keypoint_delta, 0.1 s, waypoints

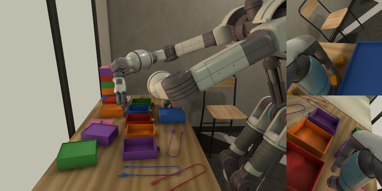R -131 396 1038, 2 100 1, -2 1 -100, 2, tips 22 42 153, 24 75 155, 8 54 93. L 158 487 1193, -6 99 12, -67 5 -74, 15, tips 22 -32 153, 23 -81 155, 9 -54 93. Base. Camera 509, -1 31 95, 100 3 0

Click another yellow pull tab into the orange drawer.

R500500500500499505500499496t500500500i500500500m500500500 L500492500510499511490501489t500493499i501508499m500500499 B499500500
